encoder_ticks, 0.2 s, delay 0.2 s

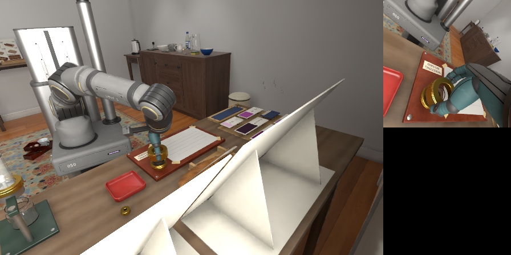R joints -5 55 36 51 -1 106 -130, 452 211 806, 0 0 -100, -96 26 0, 52, tips 13 4 105, 19 69 105, 4 69 105. Torso joints 353. Base. Camera 967 54 1144, -78 42 -45, 50 87 -5
1988,2672,2459,2623,2031,3260,570,52,13,4,105,19,69,105,4,69,105,353,0,0,2048

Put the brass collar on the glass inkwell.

1992,2677,2457,2643,2028,3238,563,38,14,26,103,18,55,103,4,62,104,353,0,0,2048
